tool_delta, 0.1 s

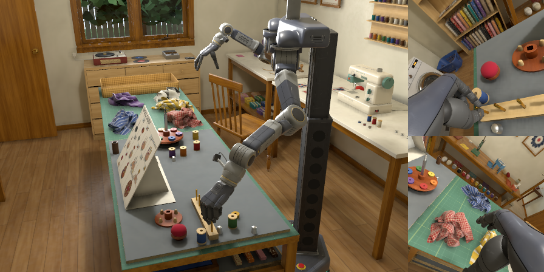R 12 523 2204, 0 100 0, -98 0 -19, 96, tips 15 -12 123, 21 106 124, 4 106 125, -13 107 122, -28 104 102. L 14 763 1081, 0 100 0, 82 0 58, 0, tips 15 -39 124, 16 -57 125, 6 -44 73, -10 -40 65, -22 -39 59. Base. Camera 841, -1 39 92, 100 2 0

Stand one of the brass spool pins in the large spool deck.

R500500500 L502504476500500501500t500495498i500505498m500500497r500500498l501500498 B500500500
